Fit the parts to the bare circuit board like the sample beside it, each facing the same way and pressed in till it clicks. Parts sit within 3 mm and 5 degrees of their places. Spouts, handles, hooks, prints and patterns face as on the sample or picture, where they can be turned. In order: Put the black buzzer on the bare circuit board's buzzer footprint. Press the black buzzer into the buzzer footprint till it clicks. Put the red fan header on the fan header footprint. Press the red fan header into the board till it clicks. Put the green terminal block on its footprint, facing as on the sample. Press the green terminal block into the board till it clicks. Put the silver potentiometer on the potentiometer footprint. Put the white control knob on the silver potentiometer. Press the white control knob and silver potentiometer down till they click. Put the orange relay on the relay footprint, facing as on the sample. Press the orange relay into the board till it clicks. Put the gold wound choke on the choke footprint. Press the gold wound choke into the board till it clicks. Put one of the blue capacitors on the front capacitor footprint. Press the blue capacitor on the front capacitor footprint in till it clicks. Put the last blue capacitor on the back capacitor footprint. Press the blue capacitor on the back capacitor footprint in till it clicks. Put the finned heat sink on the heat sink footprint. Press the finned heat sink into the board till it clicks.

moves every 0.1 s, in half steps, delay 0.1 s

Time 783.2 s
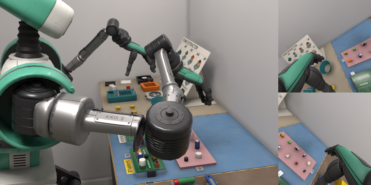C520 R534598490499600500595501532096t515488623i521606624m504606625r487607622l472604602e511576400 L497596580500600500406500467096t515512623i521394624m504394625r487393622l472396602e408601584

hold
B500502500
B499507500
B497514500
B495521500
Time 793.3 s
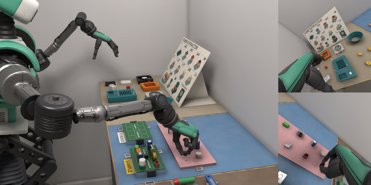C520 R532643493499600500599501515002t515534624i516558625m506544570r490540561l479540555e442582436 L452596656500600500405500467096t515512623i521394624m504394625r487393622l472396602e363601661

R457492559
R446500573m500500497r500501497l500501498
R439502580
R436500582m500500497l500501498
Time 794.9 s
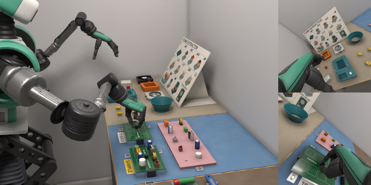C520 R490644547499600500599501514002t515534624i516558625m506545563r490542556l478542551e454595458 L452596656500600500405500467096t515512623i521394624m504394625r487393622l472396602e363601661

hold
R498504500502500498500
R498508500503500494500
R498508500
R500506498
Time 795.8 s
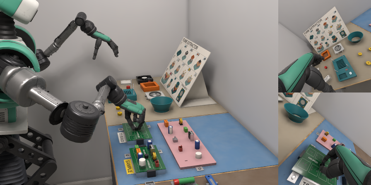C520 R490646547501600501599499514003t515534624i516558625m506545563r490542556l478542551e454596457 L452596656500600500405500467096t515512623i521394624m504394625r487393622l472396602e363601661

Rt501506498i501494498
R500498500t500499500i500499500
Ri500501500
R500498500t500499500i500502500
R500496500t500498500i500502500
R500494500t500497500i499503500
R502486500t500497500i499503500
R506480501i499504500m500498503r500500503l501498503
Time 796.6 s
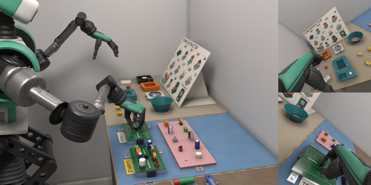C520 R490645547501600501599499514007t515531624i516561626m506545563r490542556l478542551e454596457 L452596656500600500405500467096t515512623i521394624m504394625r487393622l472396602e363601661

R518484501498498502500m500499503r500499504l500499504
R530494503497498504500m500499507r500500505l501498505
R522504504499498504500m500500504r500500504l500499502
R508510503r500500504l501498503
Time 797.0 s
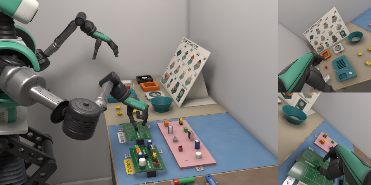C520 R494642547500600500599500515010t515529624i515565626m506544566r490542560l478541555e455594458 L452596656500600500405500467096t515512623i521394624m504394625r487393622l472396602e363601661

R500516500m500500502r500500502l501499503
R498520498r500500502
R498526498m500500502
R500530498m500500502r500499501l500500501
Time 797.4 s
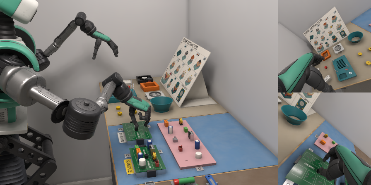C520 R495643548499600501599501516010t514529624i515565626m507543570r490542564l479539558e455595458 L451596656500600500405501467096t515512623i521394624m504394625r487393622l472396602e363601661

R501532496t502499501m500500502r500499501
Rm500500502
Rm500500502r500499501
Rt503498502
R501528496
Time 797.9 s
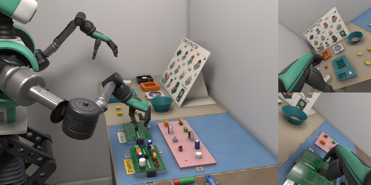C520 R494643548499600501599501516009t513530623i515565626m507543573r490540565l478539559e455595459 L451596656501600500405501467096t515512623i521394624m504394625r487393622l472396602e363601661

R501514496
R503498494t504497502
R513492486m500500501
R523488474t502497501
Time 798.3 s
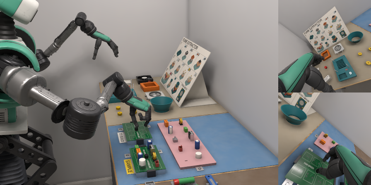C520 R495643547498600500599502515011t517528625i515565626m507543573r490540566l479539559e455594458 L452597656500600500405500467096t515512623i521394624m504394625r487393622l472396602e363601661

R539486452t499500499l500500501
R557486435t498501499
R567492425
R569498423
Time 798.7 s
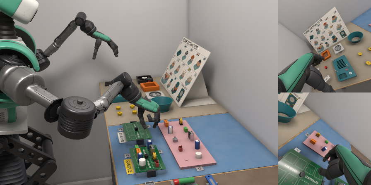C520 R505640536499600500599501515012t516528625i515565626m507543574r490540566l478539560e453591452 L451596656500600500405500467096t515512623i521394624m504394625r487393622l472396602e363601661

R571500422
R569500421
R567504425
R561510432
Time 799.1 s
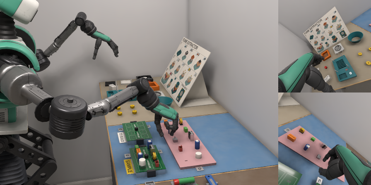C520 R521641519499600500599501515011t516528625i515565626m507543574r490540566l478539560e449586444 L452596656500600500405500467096t515512623i521394624m504394625r487393622l472396602e363601661

R549514446
R531512463
R515506482
hold
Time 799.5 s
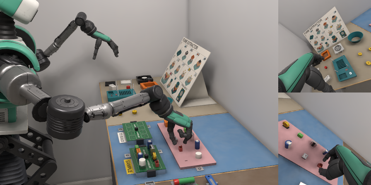C520 R530643509499600500599501515011t516528625i515565626m507543574r490540566l478539560e448585443 L452596656500600500405500467096t515512623i521394624m504394625r487393622l472396602e363601661

hold
hold
hold
R498512502
R498520502
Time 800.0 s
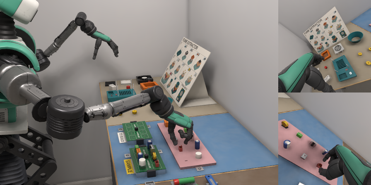C520 R530643509499600500599501515011t516528625i515565626m507543574r490540566l478539560e448586443 L452596656500600500405500467096t515512623i521394624m504394625r487393622l472396602e363601661

R498522500
R500518500t499504500i500496500
R500512500t500506500i501494500
R500506500t500506500i501494500
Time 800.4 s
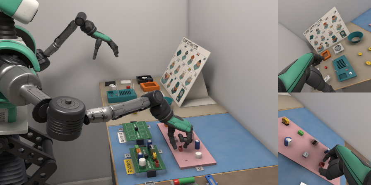C520 R530647509499600500599501515011t516528625i515565626m507543574r490540566l478539560e447587443 L452596656500600500405500467096t515512623i521394624m504394625r487393622l472396602e363601661

Rt500506500i501493500
Rt500506500i501494500
R500500500t500504500
Rt500505498i501494498l501500499
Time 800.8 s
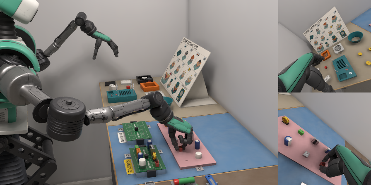C520 R530649509499600500599501515001t515535625i516558626m507543574r490540566l478539560e447587443 L452596656500600500405500467096t515512623i521394624m504394625r487393622l472396602e363601661

Rt500510496i501490496m500500497r500501498l501501498
R500498500t501513495i502488495r500500497l501500497
R500486500m500500497r500500497l501500497
R498470502m500500497r500500497l501500497
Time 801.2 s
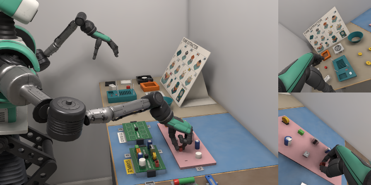C520 R530649509499600500599501515000t515536625i516557626m507543572r490540564l479539558e448587443 L452596656500600500405500467096t515512623i521394624m504394625r487393622l472396602e363601661

R486464510m500500497r500500497
R469466523m500500497r500500497l500500498
R450480540t502511496m500500497r500500497l500500498
R433492553
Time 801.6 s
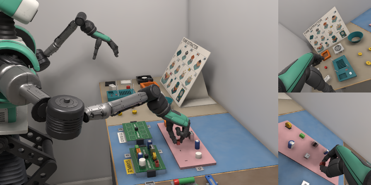C520 R527642512499600500599501515000t515536624i517557626m507543569r490540561l479539555e447585442 L452596656500600500405500467096t515512623i521394624m504394625r487393622l472396602e363601661

R426500560m500500497r500501497l500501498e505502507
R424502561500502502500
R426504560
R428510558m500501498r500501499l500501499
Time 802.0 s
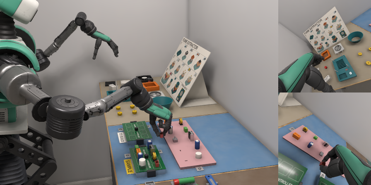C520 R514641522499600500599501515000t515536624i517557626m507543566r490540558l479540553e448586443 L452596656500600500405500467096t515512623i521394624m504394625r487393622l472396602e363601661

R445512545500502500500
R462510532
R479506516m500501499r499501499l500501499
hold
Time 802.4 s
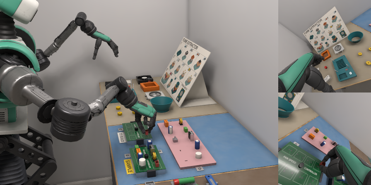C520 R500643533499600500599501513000t515536624i517557626m507544563r490541557l478541551e450590447 L452596656500600500405500467096t515512623i521394624m504394625r487393622l472396602e363601661

hold
hold
R500500498501500496500
R498500498501500494500
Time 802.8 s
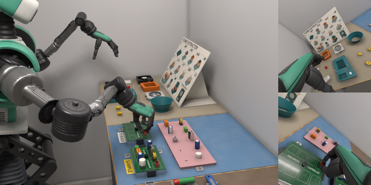C520 R498643534500600500599500513000t515536624i517557626m507545563r490542556l478542551e450590448 L452596656500600500405500467096t515512623i521394624m504394625r487393622l472396602e363601661

R498504500501500496500
R500506500
R500506500
R500506500
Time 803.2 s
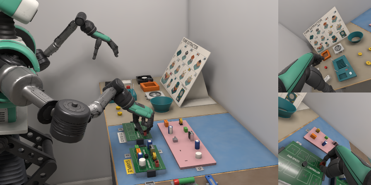C520 R498645534502600501599498513000t515536624i517557626m507545563r490542556l478542551e449590447 L452596656500600500405500467096t515512623i521394624m504394625r487393622l472396602e363601661

R500504500
R500504500
hold
hold
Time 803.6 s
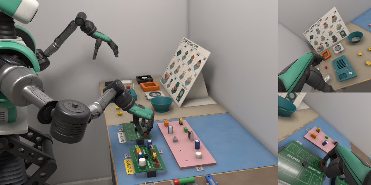C520 R498646534502600501599498513000t515536624i517557626m507545563r490542556l478542551e449591447 L452596656500600500405500467096t515512623i521394624m504394625r487393622l472396602e363601661

R500498500t502509498i501491497r500501500
Rt500503499i500497499
Rt500499500i500501500r500499500
R500498500t500499500i500501500r500499500
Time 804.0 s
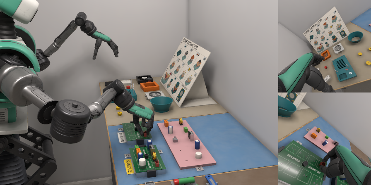C520 R498645534502600501599498513001t515535624i516557626m507545563r490543556l478542551e449591447 L452596656500600500405500467096t515512623i521394624m504394625r487393622l472396602e363601661

R500494500t500498500i500502500
R500490500t500498500i500502500
R502480500t500496500i500504500
R504470501t500498500i499504500m500499503r500499502l500499502
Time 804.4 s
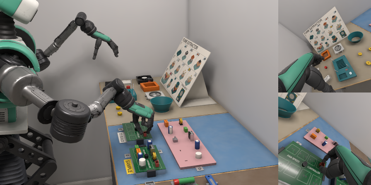C520 R498644534502600501599498513004t515533624i516559626m507545563r490542556l478542551e449590447 L452596656500600500405500467096t515512623i521394624m504394625r487393622l472396602e363601661

R518478501499498504500r500499506l500499503
R528494503499496506500m500499507l501498506
R522510502l501499504
R508520501m499500503r500500502l500500503
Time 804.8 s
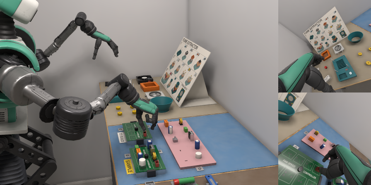C520 R502641535500600500599500515008t515531624i515563626m507544568r490541561l478540555e451589448 L452596656500600500405500467096t515512623i521394624m504394625r487393622l472396602e363601661

R500522500t500499500m499500502r500500502l500500502
R498526498m500500502r500500502
R500528498m500500502r500500502
R500532498m500500502r500500502l501500501
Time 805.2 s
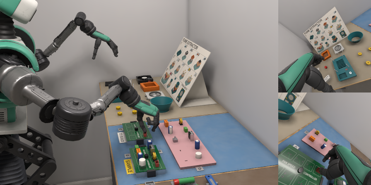C520 R503643535500600501599500515009t514530624i515563626m506544571r490541564l478540558e451590449 L451596656501600500405501467096t515512623i521394624m504394625r487393622l472396602e363601661

R501534496498500502500m500500502
Rm500500502
Rt502500501l500499501
hold
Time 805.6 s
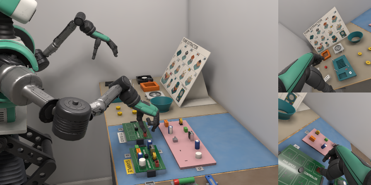C520 R502643535499600501599501516008t514530624i515563626m506544574r490541565l479540559e451590449 L451596656501600500405501467096t515512623i521394624m504394625r487393622l472396602e363601660

R501530496
R501514496
R505500497t503498502i500502500
R524490504t502496502
R545486512t502498501
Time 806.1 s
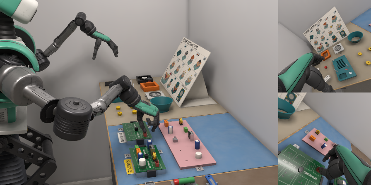C520 R502643535498600500599502516008t515530624i515563626m506544574r490541566l478539559e451590449 L451596656500600500405500467096t515512623i521394624m504394625r487393622l472396602e363601661

R569484521
R593482527t502509499
R602490531t500506498
R602498529t499502499
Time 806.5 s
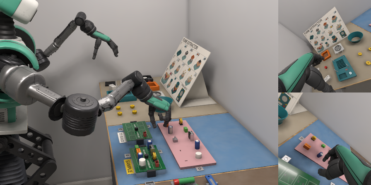C520 R517639539499600500599501516014t517526626i516565626m506544574r490541566l478539559e456590457 L451596656500600500406501467096t515512623i521394624m504394625r487393622l472396602e363601661

R595508527t498500499
R581518523
R552524516
R525524507
